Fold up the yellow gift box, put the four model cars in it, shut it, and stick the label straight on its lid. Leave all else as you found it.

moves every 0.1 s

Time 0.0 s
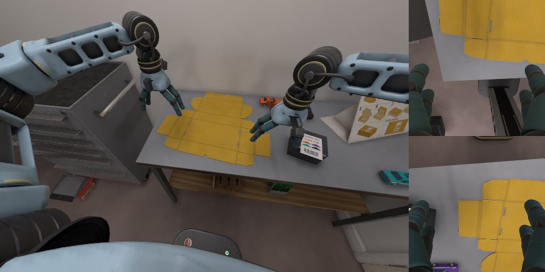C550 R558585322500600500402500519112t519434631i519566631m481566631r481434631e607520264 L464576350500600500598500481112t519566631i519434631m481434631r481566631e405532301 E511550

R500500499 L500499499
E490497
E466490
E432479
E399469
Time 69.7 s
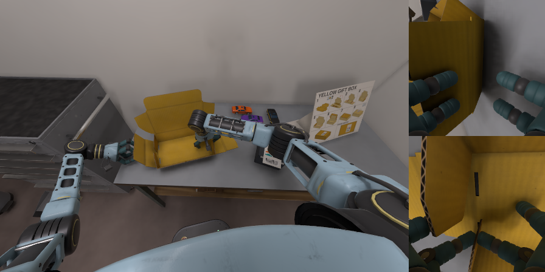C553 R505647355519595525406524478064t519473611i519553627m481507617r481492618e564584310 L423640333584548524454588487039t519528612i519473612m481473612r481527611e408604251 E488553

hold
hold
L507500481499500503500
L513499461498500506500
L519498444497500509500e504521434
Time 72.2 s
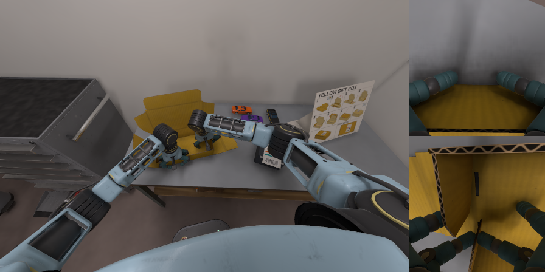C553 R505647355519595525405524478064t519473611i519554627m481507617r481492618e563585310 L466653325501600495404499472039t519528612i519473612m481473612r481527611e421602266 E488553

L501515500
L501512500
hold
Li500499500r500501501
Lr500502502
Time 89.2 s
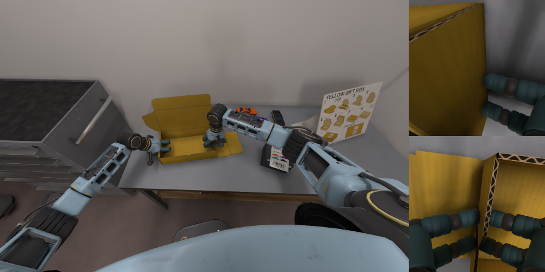C553 R514650352500600500404500472000t519498607i519512608m481506610r481492610e574586307 L448653345533588535407537496012t519514606i519486607m481486610r481513607e404600254 E488553

hold
hold
L500509499
hold
Lr500500501
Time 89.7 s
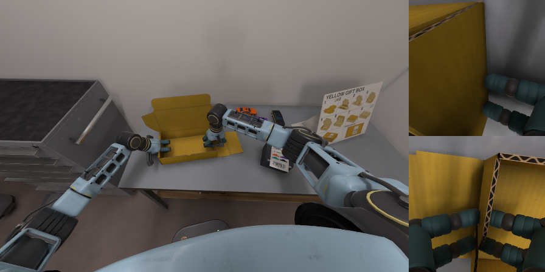C553 R514650352500600501404500472000t519498607i519512608m481506610r481492610e575586307 L448653345534587535407537497013t519514606i519485607m481486610r481514607e404600254 E488553

hold
L500508499t500499498
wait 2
L501504499501500500500t500509501i500489502m500488501r500512503
L500499499498500502500t500525514i500472515m500475512r500530515
L500494498494499505500t500533523i500455523m500467521r500542523
L500489498490498508500t500546522i500453516m500468518
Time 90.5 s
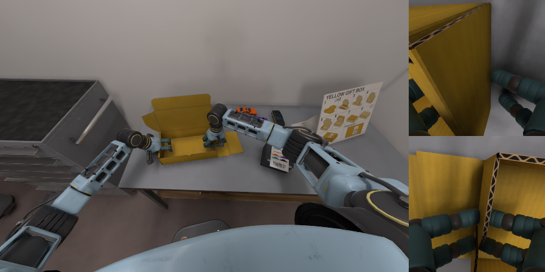C552 R514650352500600501404500472000t519498607i519512608m481506610r481492610e575586307 L448650345531590532406534494056t519525621i519453627m481459626r481540626e404599256 E488553

L499484497479498509500t500544515i500479509
L497477496470497510500i500498502r500517502
L499460495472498512500t500536498i500507502r500505501
L506443499483499514500t500515496r500499500
L522445506496499515500t500495499
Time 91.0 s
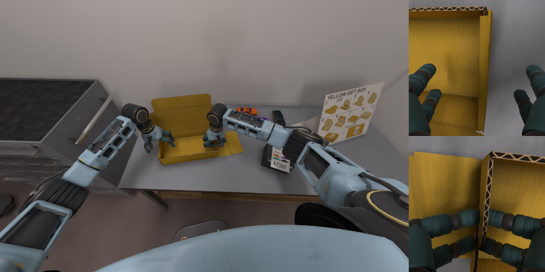C553 R514650351500600500404500472000t519498607i519512608m481506610r481492610e576586306 L449636342514599504402515484108t518567630i519443631m481444631r481558631e411591269 E488553

L538462515506499514500t500490501
L549480522511499513500t500491501i500501500
L551493525513500511500
L540513519511500508500
L527532512508500505500t500499500
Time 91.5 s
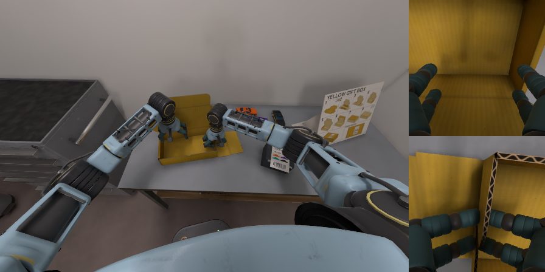C553 R514650351500600500404500472000t519498607i519512608m481506610r481492610e575586306 L465631351498599516401501483096t518557631i519444631m481444631r481556631e422587279 E488553

L514549505
L506554502
R500498498 L503545499
R500494498 L500532499
R500493498 L500520498
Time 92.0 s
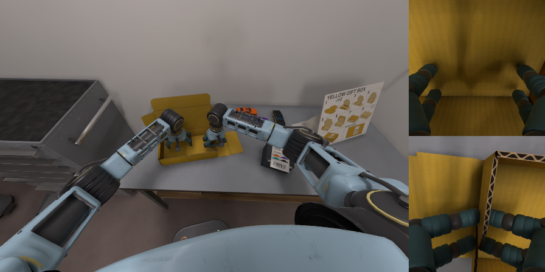C553 R514649351500600500404500472000t519498608i519512608m481506610r481492610e575586305 L468649352497598518401500483096t518556631i519444631m481444631r481556631e428591277 E488553

R500494499i500493495r500510492 L500513499
L499510498
L499511498
hold
L499511499
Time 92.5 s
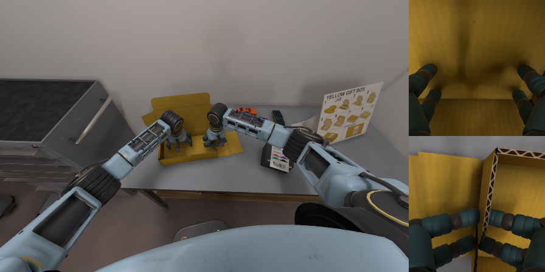C553 R514649351500600500404500472000t519497608i519512608m481506610r481492610e575585306 L468650353497598518401500484097t518557630i519444631m481444631r481556631e428591278 E488553

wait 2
Lt501498501
hold
Rt500502498i500496497m500495496r500506496
R499495500t500500499i500501500m500500499r500499500 Lt501497502
Rt500498500i500502500m500502500r500498500
